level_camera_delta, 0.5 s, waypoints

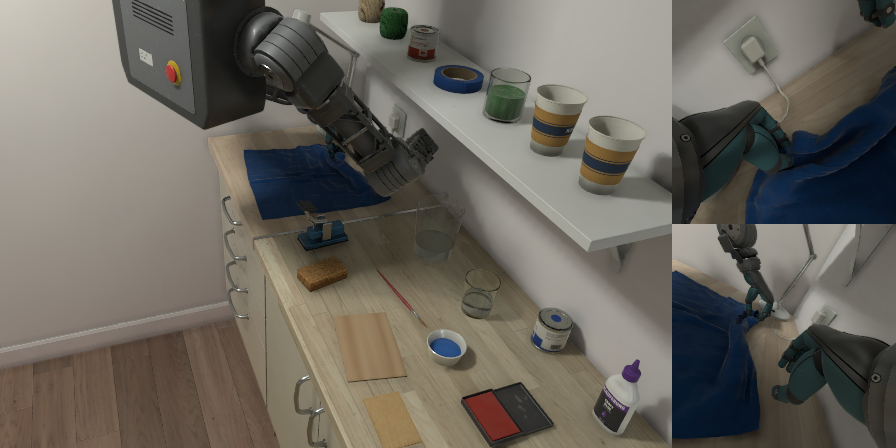R 211 891 1555, -15 97 21, -10 -23 97, 30, tips 15 24 124, 21 69 125, 4 70 125, -12 70 122. L 57 943 1758, 3 100 -3, -92 2 -40, 9, tips 14 -35 124, 21 -58 126, 4 -59 125, -12 -58 121. Base. Camera 958, 3 57 82, 100 -6 0

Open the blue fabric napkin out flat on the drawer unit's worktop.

R499499500500500500499t500500500i500500500m500501500r500500500 L506502502501500499526t501515499i500489499m501488500r500489500 B500500500
